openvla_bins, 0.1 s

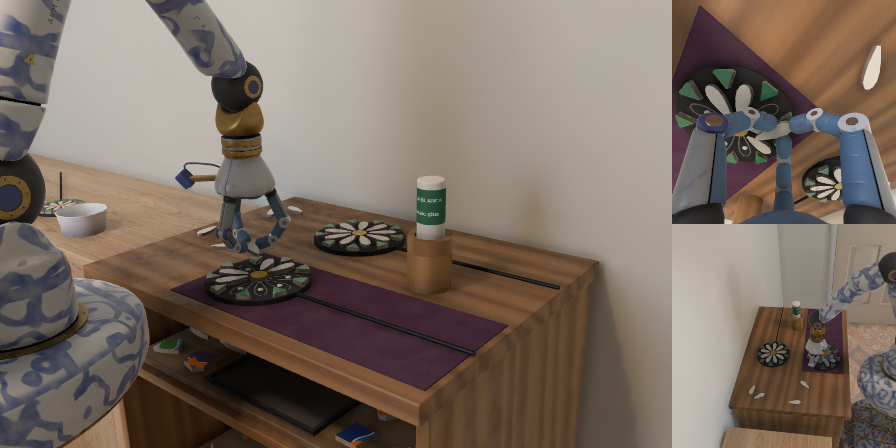R -135 38 1047, 3 95 32, 50 -29 82, 17, tips 0 -17 133, 13 7 131, -15 8 133. Base. Camera 391, -3 -95 -31

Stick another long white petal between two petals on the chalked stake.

128 132 127 128 128 128 5 128 128 128 128 128 128 128 128 128 128 128 128
